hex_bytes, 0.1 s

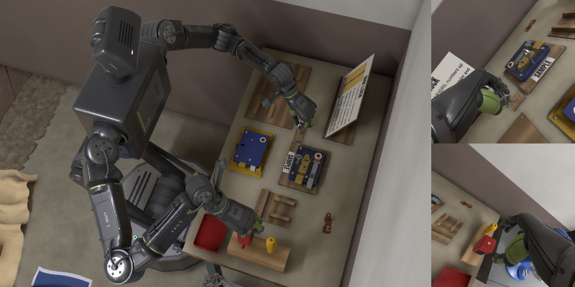R -28 1472 521, 1 100 2, 93 0 -38, 59, tips 15 10 124, 23 84 125, 7 84 125, -10 40 66, -21 39 60. L 178 1682 958, 1 100 0, -77 0 64, 5, tips 16 -35 124, 24 -56 125, 6 -54 125, -10 -40 67, -21 -39 60. Base. Camera 1755, -6 88 47, 100 7 0

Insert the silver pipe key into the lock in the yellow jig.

800800800800800800626800800800800800800800800800800800800800800800800800800800800800FFF80080080080080E801800800800800800800800800800800800800
